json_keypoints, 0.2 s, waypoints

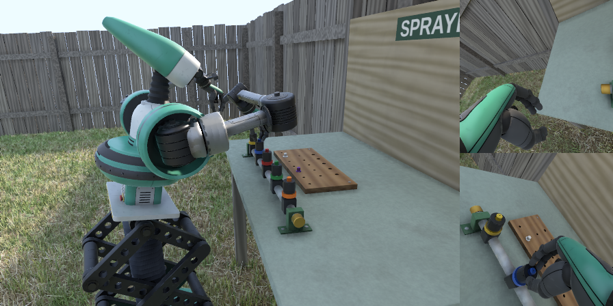R 491 119 144, 1 -1 -100, 99 17 1, 19, tips 15 30 125, 24 63 126, 6 64 126, -10 40 66, -21 39 59. L 459 476 214, 0 -1 -100, -92 -38 0, 30, tips 15 -24 124, 24 -69 126, 6 -69 126, -10 -40 66, -22 -39 60. Base. Camera -117 -974 485, 38 87 -31, 91 -41 -5
{"right": {"points": [489.2, 119.7, 263.6, 471.8, 115.5, 143.4, 509.8, 121.9, 143.8], "thumb": [15.5, 29.9, 124.7], "index": [23.9, 63.0, 125.9], "middle": [5.8, 63.9, 125.8], "ring": [-10.3, 40.3, 65.6], "little": [-21.2, 39.1, 59.3]}, "left": {"points": [459.0, 476.5, 333.7, 435.8, 466.2, 213.8, 481.7, 485.4, 213.6], "thumb": [14.7, -24.4, 124.2], "index": [23.9, -69.3, 125.7], "middle": [6.5, -69.2, 125.7], "ring": [-9.6, -40.1, 66.0], "little": [-21.5, -39.2, 59.5]}, "base": [0.0, 0.0, 0.000]}

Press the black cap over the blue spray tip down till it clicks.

{"right": {"points": [489.2, 119.8, 263.5, 473.6, 115.8, 143.4, 508.0, 121.7, 143.8], "thumb": [15.4, 31.6, 123.5], "index": [23.8, 60.0, 124.8], "middle": [5.8, 61.0, 124.6], "ring": [-10.3, 40.3, 65.3], "little": [-20.8, 39.2, 59.5]}, "left": {"points": [459.1, 476.4, 333.7, 435.9, 466.2, 213.8, 481.8, 485.3, 213.6], "thumb": [14.9, -24.7, 124.2], "index": [23.8, -69.4, 125.7], "middle": [6.5, -69.3, 125.6], "ring": [-9.6, -40.2, 66.2], "little": [-21.4, -39.3, 59.6]}}
